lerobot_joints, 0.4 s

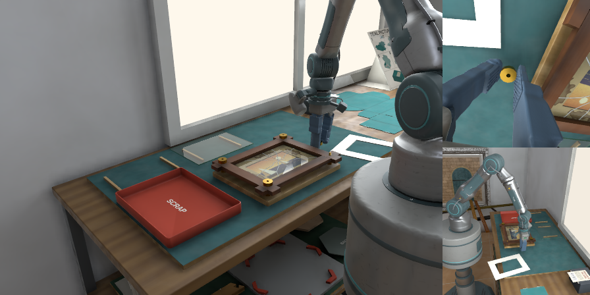R joints 13 37 118 6 28 -31, 489 -89 47, -2 6 -100, -22 97 6, 24. Torso joints 227. Base. Camera -416 672 557, 83 -39 -40, -45 -89 -6
{"j1.pos": 12.6, "j2.pos": 36.5, "j3.pos": 117.6, "j4.pos": 6.5, "j5.pos": 27.7, "j6.pos": -31.3, "grip.pos": 27, "t1.pos": 227.3, "forward.pos": 0.0, "left.pos": 0.0, "turn_left.pos": 0.0}

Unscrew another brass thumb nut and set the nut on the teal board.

{"j1.pos": 12.9, "j2.pos": 39.7, "j3.pos": 117.6, "j4.pos": 8.4, "j5.pos": 24.4, "j6.pos": -33.3, "grip.pos": 16, "t1.pos": 227.4, "forward.pos": 0.0, "left.pos": 0.0, "turn_left.pos": 0.0}
